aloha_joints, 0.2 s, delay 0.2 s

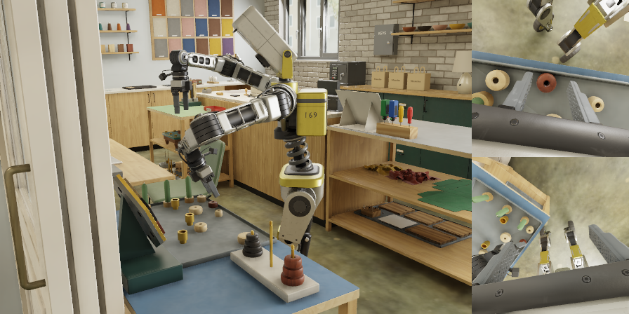R joints 113 13 -93 75 -69 98 -117, 465 -24 1183, 0 0 -100, 0 -100 0, 110. L joints 78 54 -106 114 99 -67 92, 298 165 889, -34 -26 -91, -61 79 0, 53. Torso joints 473. Base. Camera -126 1788 1417, 19 -95 -23, -98 -19 -3
[1.362, 0.947, -1.846, 1.994, 1.729, -1.174, 1.603, 0.48, 1.980, 0.223, -1.618, 1.310, -1.196, 1.715, -2.036, 1.00, 0.473, 0.000, 0.000, 0.000]

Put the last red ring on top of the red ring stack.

[1.359, 0.938, -1.853, 1.984, 1.731, -1.161, 1.602, 0.48, 1.979, 0.224, -1.618, 1.311, -1.196, 1.713, -2.036, 1.00, 0.473, 0.000, 0.000, 0.000]
